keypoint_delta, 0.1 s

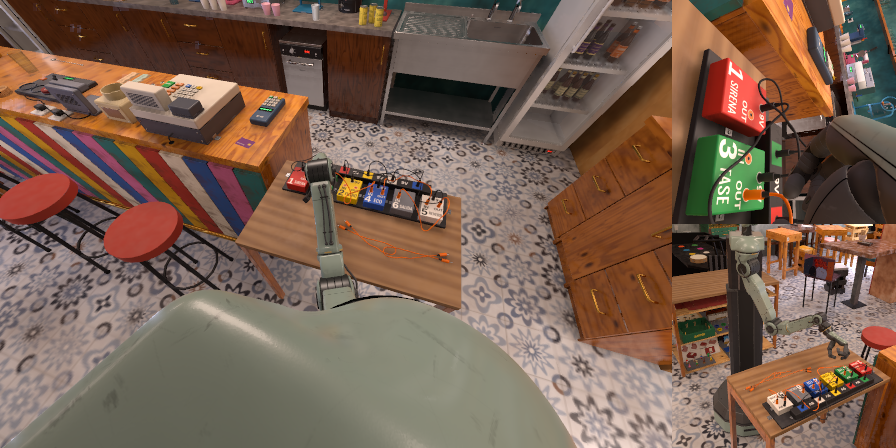R -22 646 646, 46 82 34, -55 -3 83, 11, tips 22 35 128, 24 78 131, 8 53 90, -13 49 80. Base. Head 38 57. Camera 772, 0 84 55, 100 0 0

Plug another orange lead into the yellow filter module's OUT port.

R546501480460529454463529466t500500500i500500500m500500500r500500500 B500500500 E499500
